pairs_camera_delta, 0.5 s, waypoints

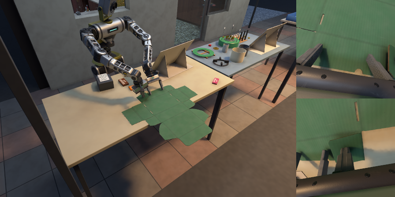R -37 -23 1387, 23 66 72, -80 55 -24, 0. L 67 -62 1458, 36 93 6, -83 35 -43, 110. Base. Camera 881, -1 -78 -62

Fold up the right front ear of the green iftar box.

R: position x=+4 y=+11 z=+12 rotation rx=-0.2 ry=+0.1 rz=-0.3 grip=+1 | L: position x=-2 y=+2 z=+2 rotation rx=+0.1 ry=-0.1 rz=+0.4 grip=+1 | base forward=+0 left=+0 turn_left=+0.0
